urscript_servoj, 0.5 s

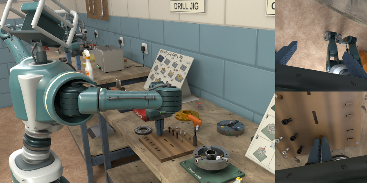R joints 85 35 -98 99 -96 80 -15, 461 -133 33, 0 0 -100, -98 18 0, 5. L joints 16 123 14 127 -46 93 -143, 269 318 312, 0 0 -100, 0 -100 0, 110. Torso joints 394. Base. Camera -267 -1118 628, 51 80 -31, 83 -55 -7
servoj([1.4860, 0.6124, -1.7040, 1.7201, -1.6689, 1.3987, -0.2666]) # right
rq_move(244) # right
servoj([0.2734, 2.1389, 0.2402, 2.2089, -0.8109, 1.6261, -2.4887]) # left
rq_move(0) # left
set_torso([0.394])
set_base([0.000, 0.000, 0.0000])

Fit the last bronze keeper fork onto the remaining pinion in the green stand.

servoj([1.5287, 0.6259, -1.6762, 1.7428, -1.6279, 1.4457, -0.2567]) # right
rq_move(255) # right
set_base([0.000, 0.000, -0.0002])
